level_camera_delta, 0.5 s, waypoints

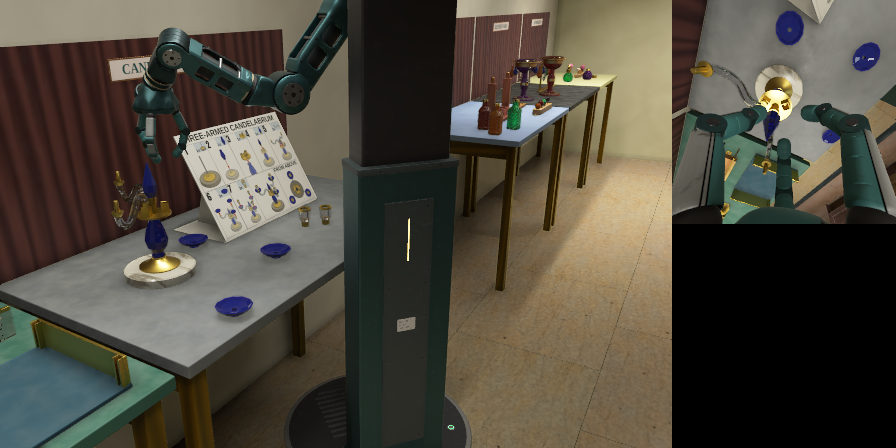R -401 301 1293, -3 100 3, 85 4 -53, 47, tips 0 -32 153, 28 16 152, -27 16 152. Base. Camera 587, -1 35 94, 100 2 0

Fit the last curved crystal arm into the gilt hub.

R592540661498572496499t500500500i500500499m500500500 B500500500
